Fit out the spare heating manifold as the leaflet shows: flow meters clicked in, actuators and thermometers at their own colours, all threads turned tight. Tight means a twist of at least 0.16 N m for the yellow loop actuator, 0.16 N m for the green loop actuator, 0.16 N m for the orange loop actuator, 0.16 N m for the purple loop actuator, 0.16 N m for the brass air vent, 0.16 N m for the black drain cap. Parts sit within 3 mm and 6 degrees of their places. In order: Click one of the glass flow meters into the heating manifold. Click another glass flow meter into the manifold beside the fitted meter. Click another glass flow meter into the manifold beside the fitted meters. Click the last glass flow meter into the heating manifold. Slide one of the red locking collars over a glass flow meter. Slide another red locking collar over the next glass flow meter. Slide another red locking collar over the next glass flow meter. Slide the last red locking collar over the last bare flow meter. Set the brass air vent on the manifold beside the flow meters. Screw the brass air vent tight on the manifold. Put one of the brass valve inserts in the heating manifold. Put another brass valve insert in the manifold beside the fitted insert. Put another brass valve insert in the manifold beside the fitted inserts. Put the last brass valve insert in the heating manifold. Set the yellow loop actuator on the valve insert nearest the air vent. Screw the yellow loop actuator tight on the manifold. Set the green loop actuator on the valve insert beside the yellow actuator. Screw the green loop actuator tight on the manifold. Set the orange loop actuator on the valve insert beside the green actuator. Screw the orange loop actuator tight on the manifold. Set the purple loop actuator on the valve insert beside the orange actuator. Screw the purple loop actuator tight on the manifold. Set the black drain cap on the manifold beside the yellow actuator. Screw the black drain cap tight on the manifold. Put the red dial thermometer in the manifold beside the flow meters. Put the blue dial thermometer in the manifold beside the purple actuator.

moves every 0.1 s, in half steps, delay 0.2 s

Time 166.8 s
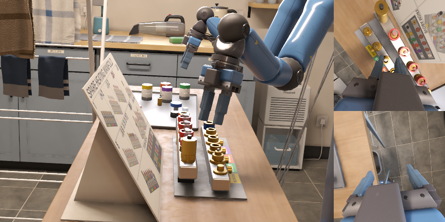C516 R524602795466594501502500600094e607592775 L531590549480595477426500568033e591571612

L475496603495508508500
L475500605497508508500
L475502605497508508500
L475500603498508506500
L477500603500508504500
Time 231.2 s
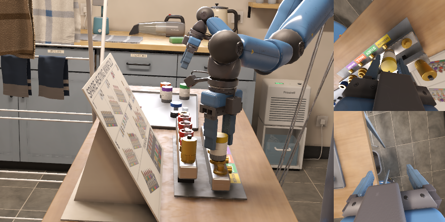C516 R524602795466594501502500600094e607592775 L536601532500600500434501424049e584549595

L500500500500478500500
L500498500
L500498500500500500460
L500500500500502500460
L500500500500502500460
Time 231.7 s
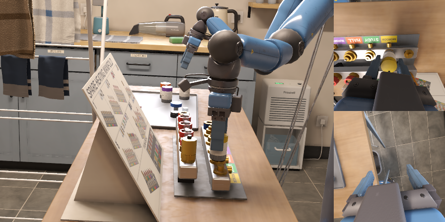C516 R524602795466594501502500600094e607592775 L536601532500600500478500402049e584549595

L500498500500500500460
L500498500500500500490
L500498500500500502490
L500498500500508500490
L500498500500546500500
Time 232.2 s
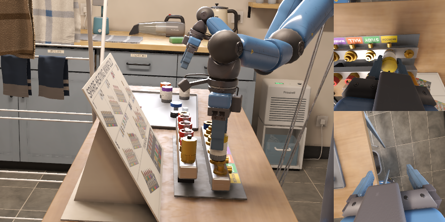C516 R524602795466594501502500600094e607592775 L536601532501600500478501402039e584549595

L500498500500588500500
L500498498500606500500
L500498498500608500500
L500498498502608500500
L500498498502610500500
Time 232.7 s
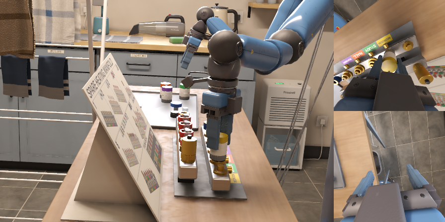C516 R524602795466594501502500600094e607592775 L536601532500600500430500429039e584549595

L500498498502610500500
L498498498502610500500
L498498498502608500500
L498498498502608500500
L498498498502610500500
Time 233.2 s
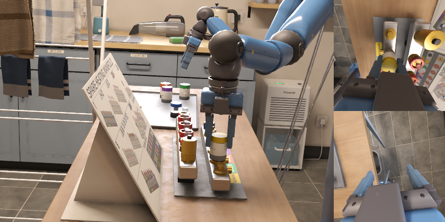C516 R524602795466594501502500600094e607592775 L536601532500600500403500524039e584550596

L498498498502610500500
L498498498502610498500
L496498500502610498500
L496498500502610500500
L496498500502610500500
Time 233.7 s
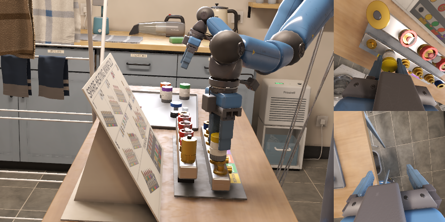C516 R524602795466594501502500600094e607592775 L536601532500600500472500596039e584550596

L498498500502608500500
L498496500502608498500
L498496502502610498500
L498496502502610498500
L498496502502610498500
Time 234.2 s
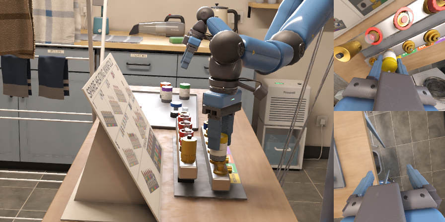C516 R524602795466594501502500600094e607592775 L536601532500600500568501573039e585550595

L498496502502602498500
L498496502502564498500
hold
hold
hold
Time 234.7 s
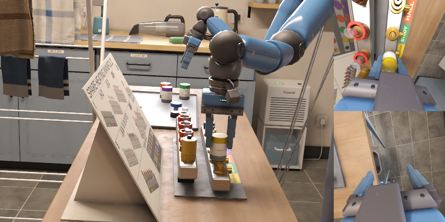C516 R524602795466594501502500600094e607592775 L536601532499600500600501492039e584550595

L500496502500500498510
hold
hold
hold
L500498502
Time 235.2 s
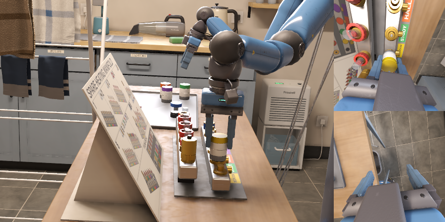C516 R524602795466594501502500600094e607592775 L536601532499600500600501490040e585550595

hold
L500500500500476500500
L502500500500434500500
L502500500500406500500
L500500500500398500500
